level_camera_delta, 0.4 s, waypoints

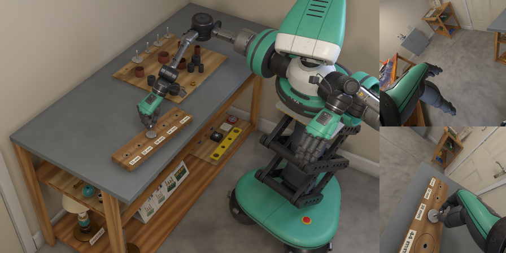R -146 1254 1396, -4 100 -2, -73 -4 -68, 0, tips 16 38 124, 17 56 125, 7 45 63, -10 43 56, -22 42 51. L 380 1029 1051, 0 100 0, 73 0 69, 96, tips 15 12 123, 21 -106 124, 4 -106 125, -13 -107 122, -28 -104 102. Base. Camera 1337, 0 67 74, 100 -1 0

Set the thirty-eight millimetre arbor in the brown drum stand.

R501498500500500500501t500497500i500503500m500500500r500499500l501500500 L500500500 B500500500
